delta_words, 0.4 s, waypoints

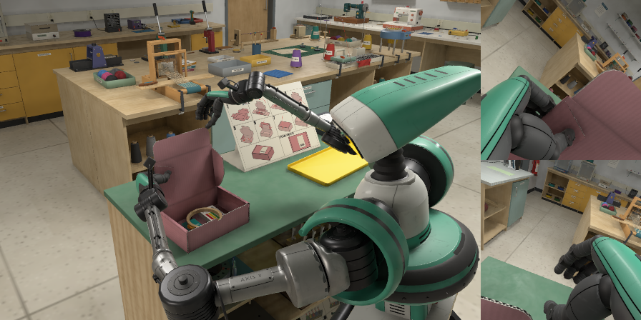R -113 456 1256, -46 89 0, -56 -30 77, 38, tips 15 22 124, 21 74 125, 4 76 125, -12 75 121, -27 77 109. L -219 558 1086, 45 16 88, 89 -8 -45, 2, tips 18 -36 122, 17 -54 125, 5 -54 126, -12 -57 121, -26 -60 110. Base. Camera 734, 0 43 90, 100 0 0

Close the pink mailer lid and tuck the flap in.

R left 70 near 50 tipaway 13 cw 2 tipright 12 close 1t500498500i499499500m500498500r500500500l500500500 L down 8 tipnear 1 ccw 1 close 2t500473487i502517492m500510495r500503499l499503499 B500500500
